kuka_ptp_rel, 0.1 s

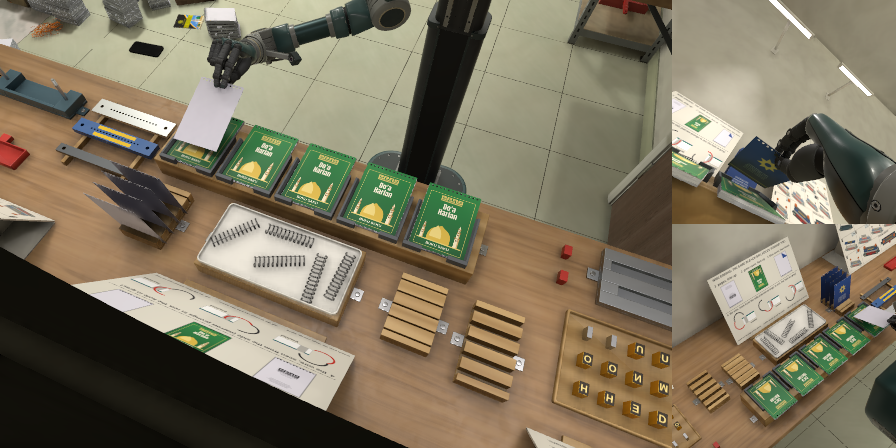R joints -16 -2 56 89 136 -68 -115, 347 -419 135, 98 2 -21, 21 0 98, 0, tips 15 41 124, 23 52 125, 7 51 125, -10 42 56, -22 41 51. Torso joints 787. Base. Camera 935 83 817, -46 -18 -87, -38 93 1

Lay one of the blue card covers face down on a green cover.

PTP_REL {A1 2.74, A2 0.96, A3 0.68, A4 -6.59, A5 1.70, A6 -5.69, A7 -4.27}
